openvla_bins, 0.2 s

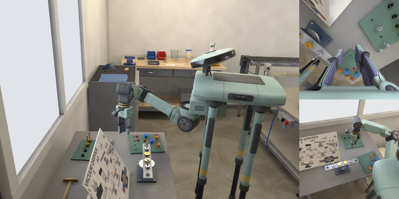R -138 173 1409, -3 93 36, -76 -25 60, 34. Base. Camera 860, 4 -93 -36

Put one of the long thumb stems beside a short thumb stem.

93 127 143 130 64 104 72 128 128 128
